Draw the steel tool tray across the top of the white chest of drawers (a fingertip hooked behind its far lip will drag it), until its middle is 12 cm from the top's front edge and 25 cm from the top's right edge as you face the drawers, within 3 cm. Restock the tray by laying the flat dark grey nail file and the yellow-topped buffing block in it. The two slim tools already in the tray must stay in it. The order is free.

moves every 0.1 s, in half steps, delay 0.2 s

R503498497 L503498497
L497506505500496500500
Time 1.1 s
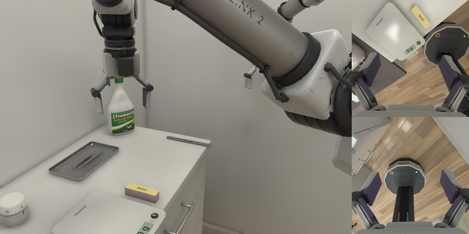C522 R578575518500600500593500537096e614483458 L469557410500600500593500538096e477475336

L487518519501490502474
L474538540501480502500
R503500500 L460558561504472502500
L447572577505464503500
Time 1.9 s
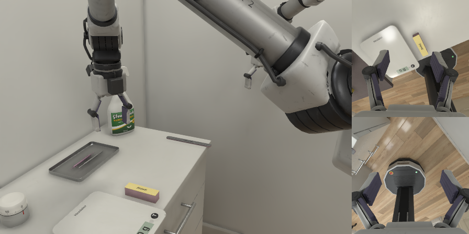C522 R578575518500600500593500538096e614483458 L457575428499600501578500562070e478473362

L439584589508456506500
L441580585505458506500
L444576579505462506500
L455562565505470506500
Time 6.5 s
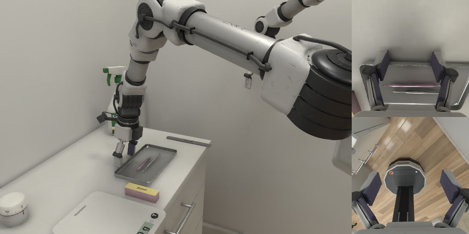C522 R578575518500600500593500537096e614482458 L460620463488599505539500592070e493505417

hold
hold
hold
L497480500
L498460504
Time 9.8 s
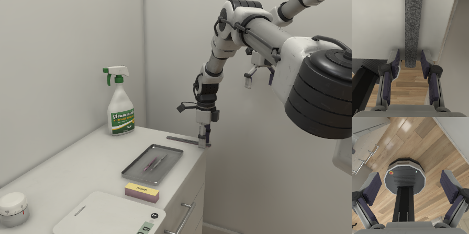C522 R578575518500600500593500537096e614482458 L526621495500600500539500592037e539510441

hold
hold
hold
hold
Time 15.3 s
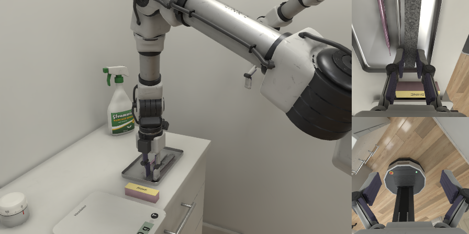C522 R578575518500600500593500538096e614483458 L482619441500600500591500458024e491492410

L503496497
L503480497
L502462496500498500500
L501448492500484500500
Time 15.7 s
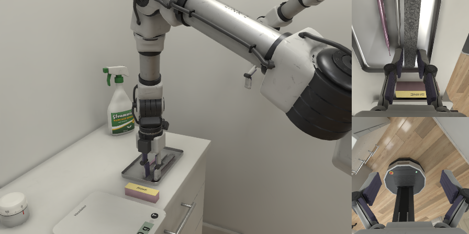C522 R578575518500600500593500538096e614483458 L482619441500600500591500458024e491492410

L500444482498466501523
L498460476498448501500
L495480470498436501500
L494496468500430500500
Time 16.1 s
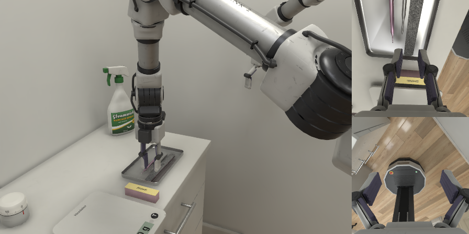C522 R578575518500600500593500538096e614483458 L482610439500600500596500471034e490486405

L496500467500430500500
L496500467500430500500
L496498467500428500500
L496496467500428500500
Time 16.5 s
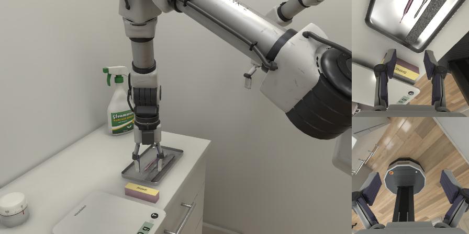C522 R578575518500600500593500538096e614483458 L480609433500600500599500517047e486484398

L497498466498428501500
L497498466498430501500
L497498469500430500500
L497500469500434500500
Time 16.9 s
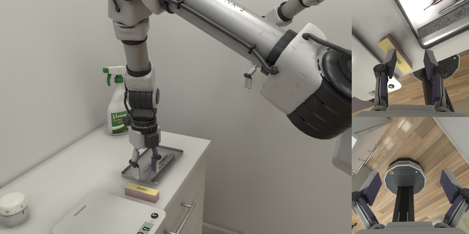C522 R578575518500600500593500537096e614483458 L479609427500600500579500561047e481484391

L497504469500442500500
L495510470498458501500
L498514473500474500500
L499512480500488500500
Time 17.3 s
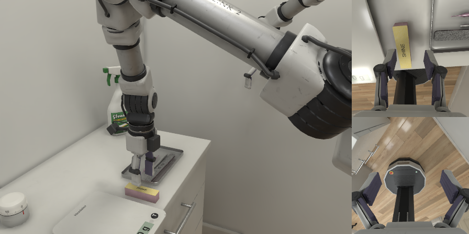C522 R578575518500600500593500538096e614483458 L478610421500600500547500588047e477485384

hold
hold
L504496499498500501500
hold
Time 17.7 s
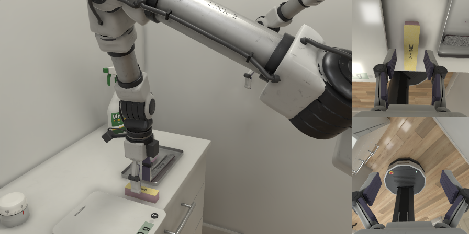C522 R578575518500600500593500538096e614483458 L477612418501600500539499592047e474488380

hold
L502510499
L503522497
L503528497
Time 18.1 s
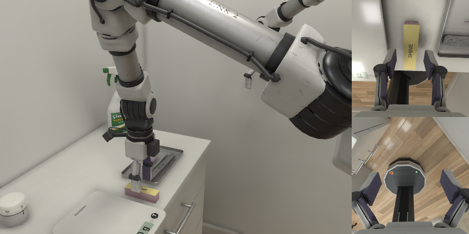C522 R578575518500600500593500538096e614483458 L477612419500600500539500592047e474488381

L504524499
L503514497
hold
L503498497
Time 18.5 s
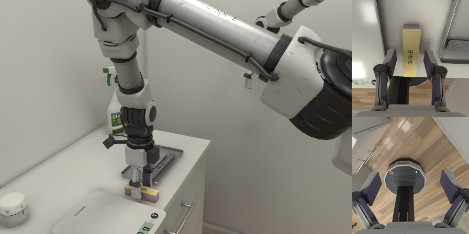C522 R578575518500600500593500538096e614483458 L477617419500600500539500592047e475491385

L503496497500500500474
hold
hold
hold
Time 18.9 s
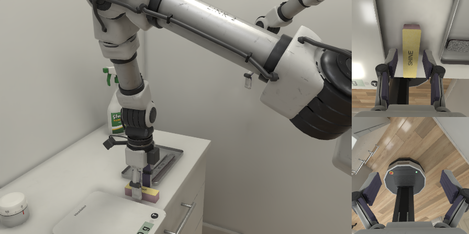C522 R578575518500600500593500538096e614483458 L477617418500600500539500592034e475491385

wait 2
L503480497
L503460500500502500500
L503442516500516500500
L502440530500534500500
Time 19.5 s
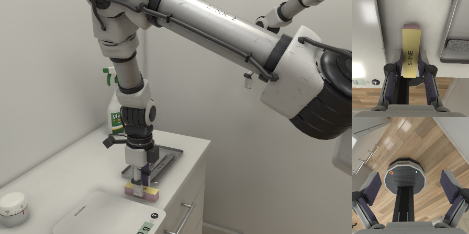C522 R578575519500600500593500538096e614483458 L477615419500600500539500592024e474491385

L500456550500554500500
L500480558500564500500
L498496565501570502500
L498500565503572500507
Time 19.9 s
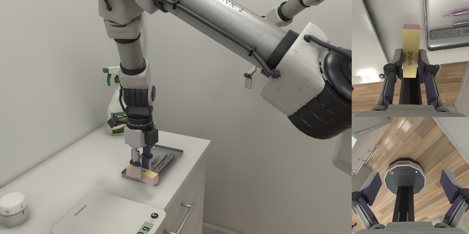C522 R578575518500600500593500537096e614483458 L477606426500600499562500579025e478483385

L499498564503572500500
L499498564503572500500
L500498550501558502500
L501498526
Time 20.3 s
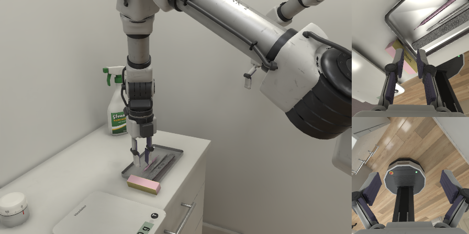C522 R578575518500600500593500538096e614483458 L476606439500600500591500542022e486483398

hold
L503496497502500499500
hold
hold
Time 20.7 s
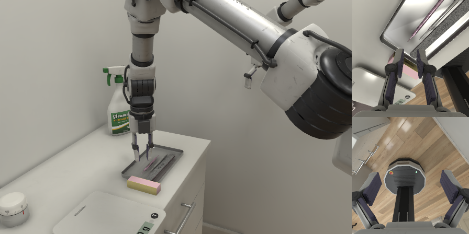C522 R578575518500600500593500537096e614483458 L476606444500600500597500523022e490484404

L503498495500492500500
L504500489500480500500
L505502478500466500500
L504504471500454500526
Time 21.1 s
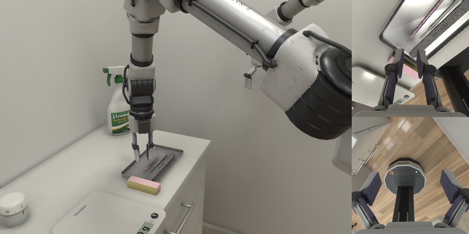C522 R578575518500600500593500537096e614483458 L476606444500600500596500526022e490484404

L506504466500446500500
L506504464498438501500
L506506461498436501500
L506506461498436501500
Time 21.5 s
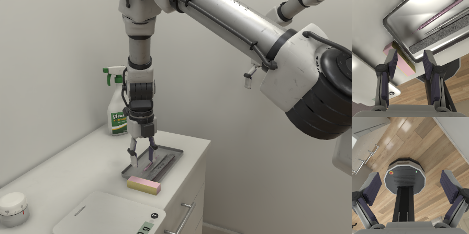C522 R578575518500600500593500538096e614483458 L476607438500600500583499555048e487484400

L507508462500440500500
L506508464500448500500
L506514466500464500500
L505516472500480500500
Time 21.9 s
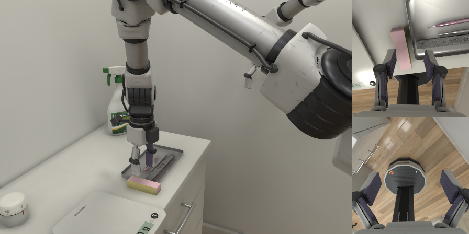C522 R578575518500600500593500537096e614483458 L477609431500600500554500584048e484484395

L506512482
hold
hold
L503498497
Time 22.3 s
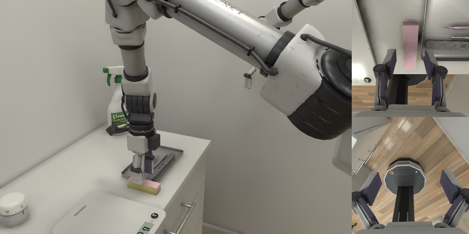C522 R578575518500600500593500538096e614483458 L477612427500600500542500591048e480486392

hold
L503504497498498501500
L503512497498496501500
L503518497
L502520496501496502500
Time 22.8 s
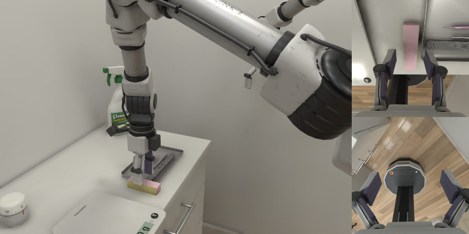C522 R578575518500600500593500538096e614483458 L478612427500600500542500591048e480487392

L503516497
hold
L503500497
hold
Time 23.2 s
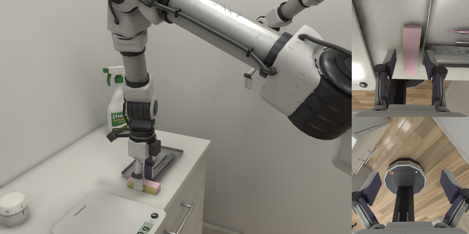C522 R578575518500600500593500537096e614483458 L478616427500600500540500592048e480489395

L503496497500500500472
L503498497
hold
hold
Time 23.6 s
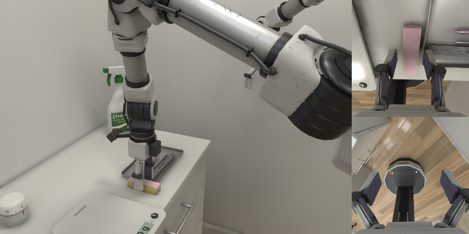C522 R578575518500600500593500538096e614483458 L478616427500600500540500592037e480490395

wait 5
L503480497
L503460500500504500500
L501440510500518500500
L501438523500534500500
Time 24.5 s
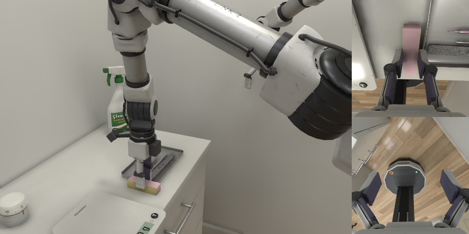C522 R578575518500600500593500537096e614483458 L478616427500600500540500592024e480489394

L500456537500552500500
L501482547500564500500
L499498551500570500500
L497500552500572500500
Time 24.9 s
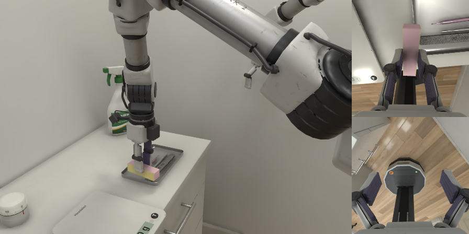C522 R578575518500600500593500537096e614483458 L477605431500600500558500582024e483482392

L497498552500572500500
L499496551501572502500
L499496551503572500500
L499498551503570500500
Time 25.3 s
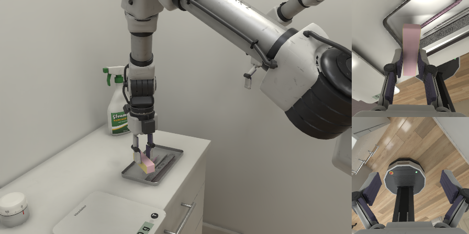C522 R578575519500600500593500538096e614483458 L476605442500600499589501546024e489483402

L497498552502570499500
L497500552500572500500
L497508549500566500500
L498518547501556502500
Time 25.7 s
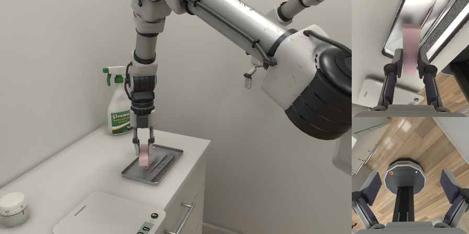C522 R578575518500600500593500537096e614483458 L475605452500600500600500500024e494486410

L500528537501538502500
L499530524501518502500
L502520512
hold
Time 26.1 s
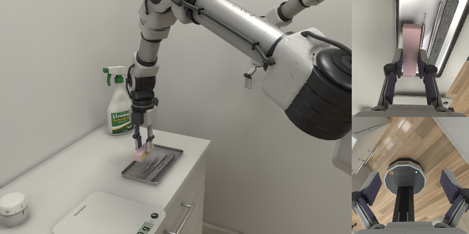C522 R578575518500600500593500537096e614482458 L475608462500600499593500463024e498493417

L503498497502500499500
hold
L503498497500500500500
L502502499
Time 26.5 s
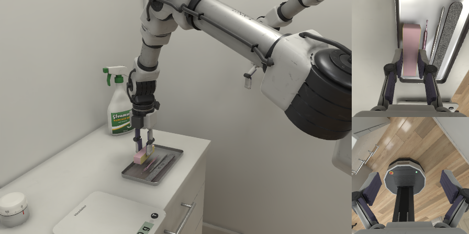C522 R578575518500600500593500538096e614482458 L474611463500600500592500461024e498495419

L504510499
L503516497
L503518497
L502512499
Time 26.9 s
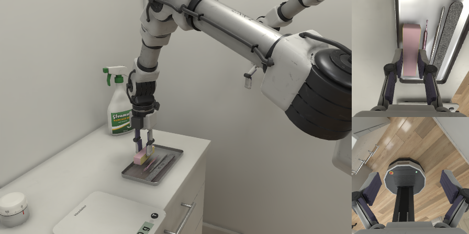C522 R578575518500600500593500537096e614482458 L474612463500600500592500461024e498496419

L502506499
L502500499500500500512
hold
hold
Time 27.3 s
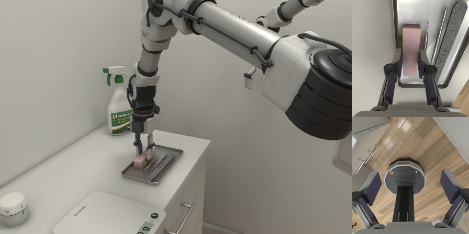C522 R578575518500600500593500538096e614482458 L475615463500600500592500461024e498498420

hold
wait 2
L503480500
L503458497
L508430491
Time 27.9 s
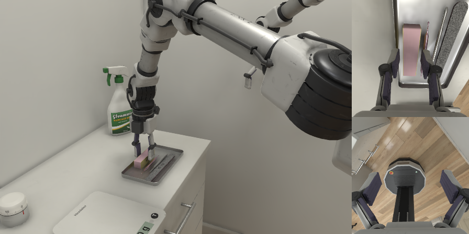C522 R578575518500600500593500538096e614482458 L474616463500600500592500461036e498499420

L514412480500500500540
L525410465500500500540
L535422452500500500540
L534446453500500500533
